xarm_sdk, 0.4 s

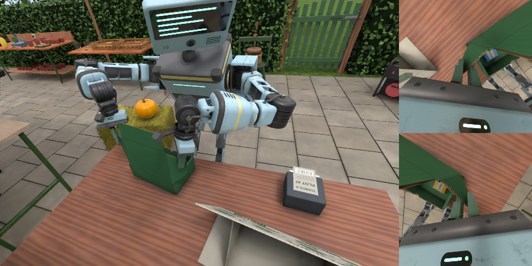R 523 -179 183, 18 13 -98, 60 -80 0, 11. L 569 126 186, 12 -19 -97, -81 -58 1, 12. Base. Camera 944 380 657, -72 -33 -62, -35 93 -9
right.set_servo_cartesian([522.5, -179.2, 183.1, 180.0, -12.7, 36.8])
right.set_gripper_position(87)
left.set_servo_cartesian([568.5, 126.1, 185.9, 179.2, -13.3, -54.2])
left.set_gripper_position(90)
base.move(0.0, 0.0, 0.0)

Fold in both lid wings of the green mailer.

right.set_servo_cartesian([512.1, -170.7, 183.3, 180.0, -12.7, 34.5])
right.set_gripper_position(56)
left.set_servo_cartesian([555.7, 121.0, 187.1, 179.4, -13.2, -52.0])
left.set_gripper_position(53)
base.move(-0.1, 0.0, 0.0)
